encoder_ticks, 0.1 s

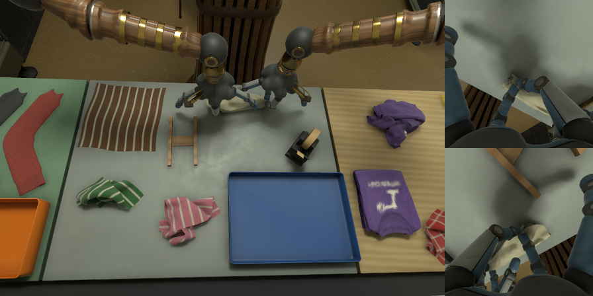R joints 48 65 -125 122 50 -73 -92, 427 -91 48, -1 9 -100, -100 3 1, 0, tips 0 -8 178, 140 0 161, -1 11 179, -140 0 161. L joints 33 82 -138 127 47 -55 -72, 392 101 47, 1 -8 -100, 100 -4 1, 0, tips 0 8 177, 140 0 161, 0 -11 179, -140 0 161. Torso joints 479. Base. Camera 890 -125 800, -37 7 -93, 1 100 7
2594,2784,630,3436,2618,1219,1004,0,0,-8,178,140,0,161,-1,11,179,-140,0,161,2425,2981,476,3488,2586,1418,1226,0,0,8,177,140,0,161,0,-11,179,-140,0,161,479,0,0,2048

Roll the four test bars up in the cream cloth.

2594,2784,630,3436,2618,1219,1004,0,0,3,171,140,0,160,0,0,173,-140,0,161,2425,2981,476,3489,2586,1418,1226,0,0,-3,170,141,0,161,0,0,172,-140,0,160,479,0,0,2048
